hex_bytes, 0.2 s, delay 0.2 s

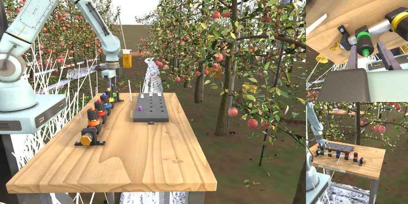R -197 215 948, 0 100 0, -24 0 -97, 44. Camera 1155, 0 30 95, 100 0 0

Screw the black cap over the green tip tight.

7A18127FE80C7ED2BF640
